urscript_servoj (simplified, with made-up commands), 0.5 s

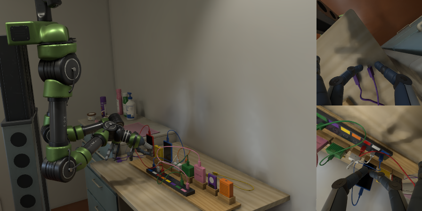R joints -50 -16 120 -63 -73 -78, 441 -7 139, 61 22 -76, -68 64 -36, 49, tips 0 -11 146, 12 103 128, -12 7 147. L joints 12 -21 117 148 82 47, 300 334 21, -23 -1 -97, 44 89 -11, 66, tips 0 21 146, 12 -103 128, -12 -21 147. Torso joints 628. Base. Camera 147 -1555 748, 22 95 -23, 97 -23 -5
right: servoj([-0.8731, -0.2776, 2.0886, -1.0981, -1.2675, -1.3552])
right: rq_move(155)
right: set_thumb([0.000, -0.011, 0.146])
right: set_index([0.012, 0.103, 0.128])
right: set_middle([-0.012, 0.007, 0.147])
left: servoj([0.2177, -0.3660, 2.0472, 2.5822, 1.4344, 0.8199])
left: rq_move(122)
left: set_thumb([0.000, 0.021, 0.146])
left: set_index([0.012, -0.103, 0.128])
left: set_middle([-0.012, -0.021, 0.147])
set_torso([0.628])
set_base([0.000, 0.000, 0.0000])

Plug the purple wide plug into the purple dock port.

right: servoj([-0.8731, -0.2770, 2.0888, -1.0977, -1.2679, -1.3562])
right: set_thumb([0.000, -0.012, 0.146])
left: servoj([0.2397, -0.3500, 2.0310, 2.5891, 1.4252, 0.8001])
left: rq_move(100)
left: set_thumb([0.000, 0.032, 0.144])
set_base([0.000, 0.000, -0.0001])
